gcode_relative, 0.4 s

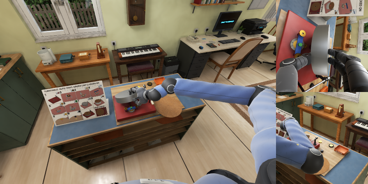R 706 -47 1043, 60 43 -67, 66 20 72, 36, tips 0 -31 176, 15 26 178, -15 29 179. Base. Head -7 46. Camera 134 -17 1681, 69 -8 -72, -12 -99 0

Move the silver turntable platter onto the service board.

G91 G1 X39.7 Y7.0 Z-11.3 A0.0 B0.8 C0.3 S22.7
M100 (index) 0.0 1.2 0.5
